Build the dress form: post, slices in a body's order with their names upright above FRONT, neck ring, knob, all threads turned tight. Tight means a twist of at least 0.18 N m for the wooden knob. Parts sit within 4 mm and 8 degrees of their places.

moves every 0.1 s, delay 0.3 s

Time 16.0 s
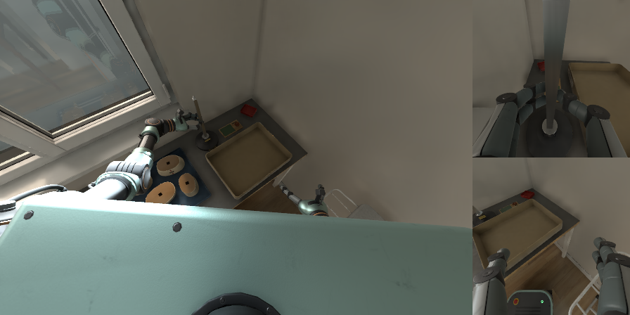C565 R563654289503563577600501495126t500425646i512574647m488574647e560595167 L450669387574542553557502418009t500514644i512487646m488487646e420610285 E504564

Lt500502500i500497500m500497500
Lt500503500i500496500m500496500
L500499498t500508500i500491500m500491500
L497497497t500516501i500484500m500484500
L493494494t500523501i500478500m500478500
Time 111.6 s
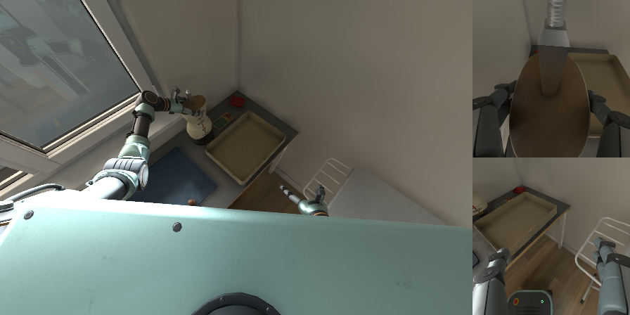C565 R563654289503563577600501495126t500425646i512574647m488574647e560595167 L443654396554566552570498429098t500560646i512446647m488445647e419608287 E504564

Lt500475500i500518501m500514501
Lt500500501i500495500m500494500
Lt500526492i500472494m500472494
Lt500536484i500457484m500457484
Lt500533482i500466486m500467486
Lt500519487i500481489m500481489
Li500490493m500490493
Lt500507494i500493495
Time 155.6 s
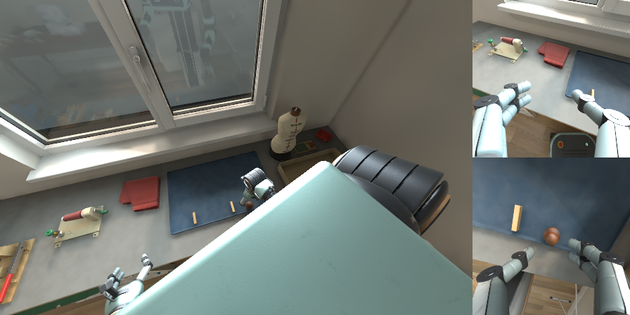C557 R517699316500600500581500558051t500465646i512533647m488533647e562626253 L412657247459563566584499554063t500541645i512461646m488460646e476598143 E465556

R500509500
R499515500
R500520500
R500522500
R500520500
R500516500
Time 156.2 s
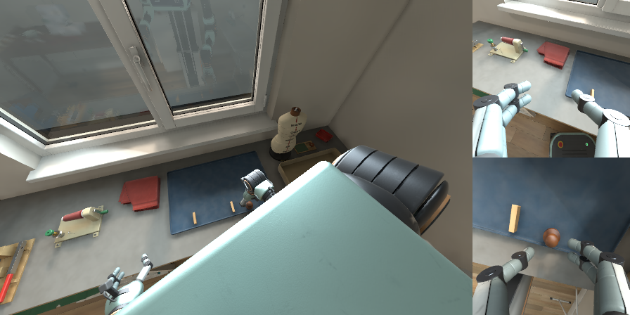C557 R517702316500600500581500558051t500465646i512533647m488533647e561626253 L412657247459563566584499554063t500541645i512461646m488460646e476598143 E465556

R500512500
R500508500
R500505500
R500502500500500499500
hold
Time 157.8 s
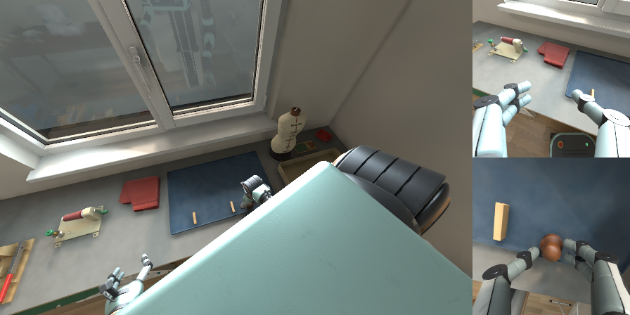C557 R517714316501600500581500558035t500473646i512525647m488525647e558627255 L412657247459563566584499554063t500541645i512461646m488460646e476598143 E465556

Rt500505500i500495500m500495500
Rt500501500i500495500m500499500
Ri500495500
Rt500512496i500493497m500491497
Rt500523490i500486494m500483494
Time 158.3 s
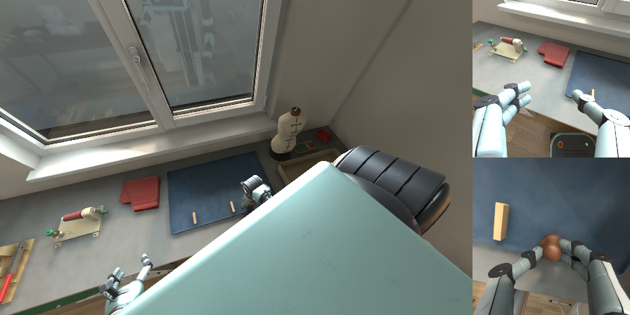C557 R517714316501600500581500558023t500479646i512519647m488520647e558627255 L412657247459563566584499554063t500541645i512461646m488460646e476598143 E465556

Rt500524490i500485494m500483494
Rt500522490i500484494m500482494
R500497500
R500493500
R500485500m500482493
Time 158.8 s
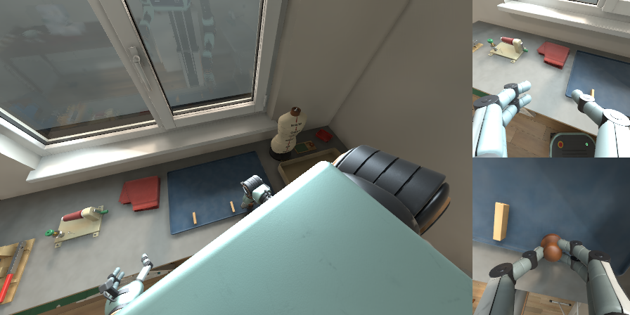C557 R517714316501600500581500558019t500482645i512517646m488519646e558627255 L412657247459563566584499554063t500541645i512461646m488460646e476598143 E465556

R500474500
R500470500
R500474500t500523490i500483493m500481493
R500483500t500524488i500481492m500480491
Rt500525488m500479491
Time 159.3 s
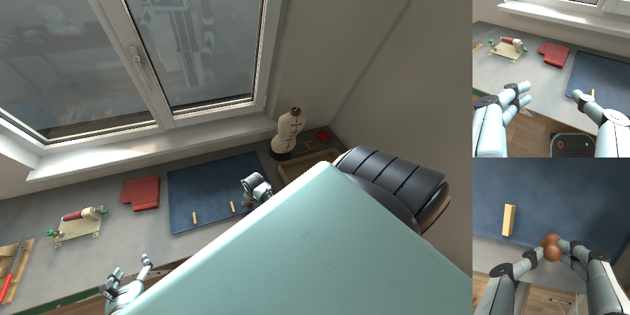C557 R517706316500600500581500558019t500482645i512517646m488519647e560627253 L412657247459563566584499554063t500541645i512461646m488460646e476598143 E465556

hold
R500500500t500526487i500480491m500479491
Rm500478491
R501497502500498500500t500527487i500479491
R504494507500494500500t500528486m500477490
R508489515500489500500i500478491
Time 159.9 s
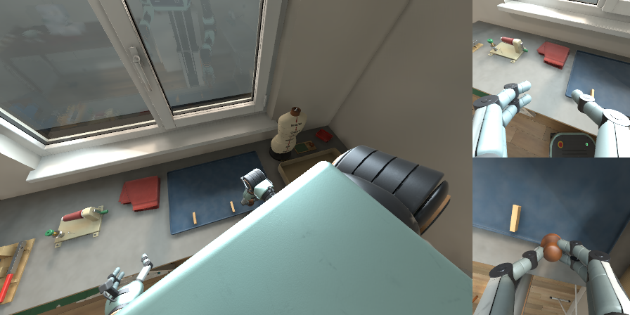C557 R517700316501600500581500558019t500482645i512517646m488518646e561626253 L412657247459563566584499554063t500541645i512461646m488460646e476598143 E465556

R513483523500483500500t500528485i500478490m500476490
R517476530500477500500t500529485
R520472534500473500500
R520468536500470500500
R519468535500469500500
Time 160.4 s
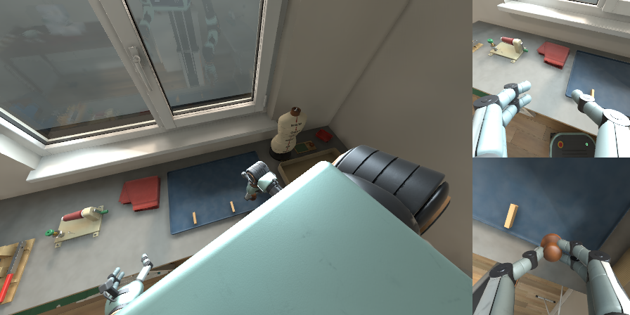C557 R521694323501600500568499573018t500482645i512517646m488518646e566626259 L412657247459563566584499554063t500541645i512461646m488460646e476598143 E465556

R517467533500469500500
R515468531500470500500
R513467530500470500500
R513467528500469500500
R512467527500469500500
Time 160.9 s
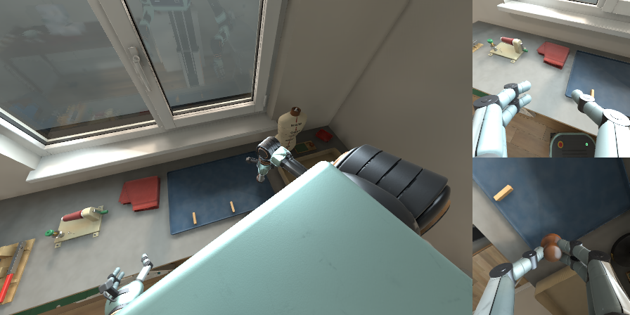C557 R531678341500600501519499598018t500482645i512517646m488518646e582618280 L412657246459563566584499554063t500541645i512461646m488460646e475598142 E465556

R511468526500469500500
R510468525500469500500
R509468524500469500500
R509468523500469500500
R509469522500469500500
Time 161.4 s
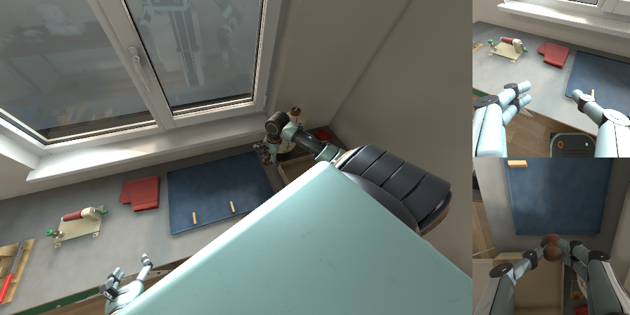C557 R537661356500600501463499593018t500482645i512517646m488518646e592604298 L412657246459563566584499554063t500541645i512461646m488460646e475598142 E465556

R509470522501469500500
R509471522501469500500
R509471522500469500500
R509473521500469500500
R510473522500469500500
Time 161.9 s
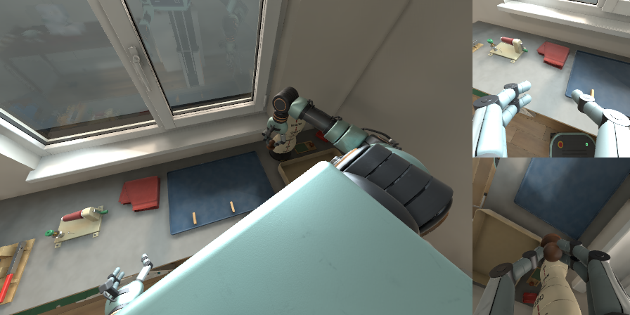C557 R543644369499600501419499558018t500482645i512517646m488518646e597591309 L412657246459563566584499554063t500541645i512461646m488460646e475598142 E465556

R511475522500469500500
R511477522500469500500
R512478523501468500500
R513479523501468500500
R514480524500469500500
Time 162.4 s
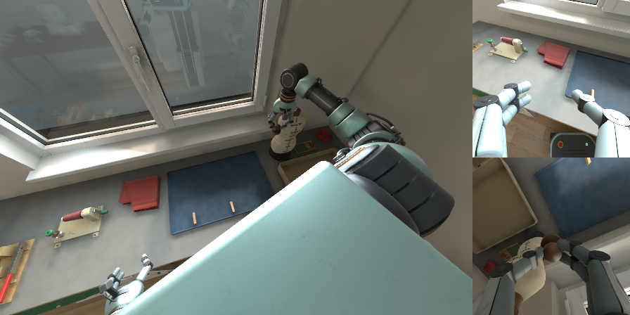C557 R548631381499600500400499506018t500482645i512517646m488518646e595585316 L412657246459563566584499554063t500541645i512461646m488460646e475598142 E465556

R516482525500469499500
R518484527501468499500
R519486528501468500500
R521487529501468500500
R521490528501470499500
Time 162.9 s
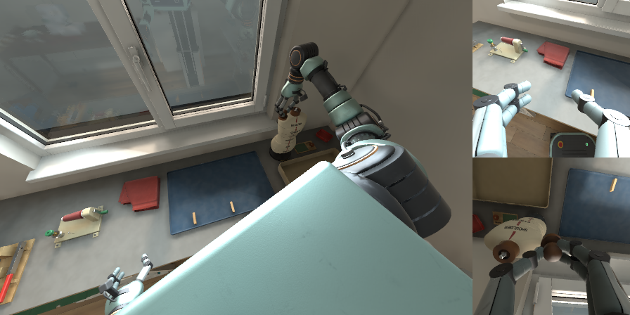C557 R556621395498600499413498451018t500482645i512517646m488518646e587584324 L412657246459563566584499554063t500541645i512461646m488460646e475598142 E465556

R519492525501475499500
R516494520501480499500
R511495513501486499500
R506497506500492499500
R503498502501496500500
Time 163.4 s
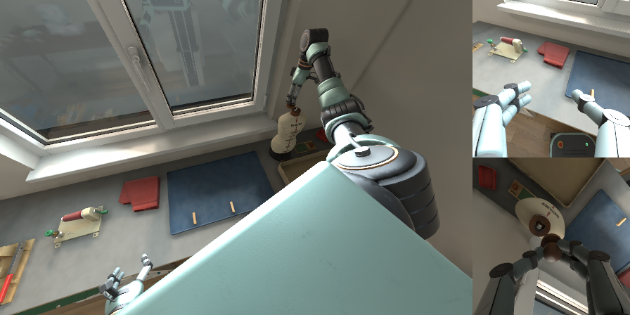C557 R567616409498600498449498414018t500482645i512517646m488518646e575580333 L412657246459563566584499554063t500541645i512461646m488460646e475598142 E465556

hold
hold
hold
hold
hold
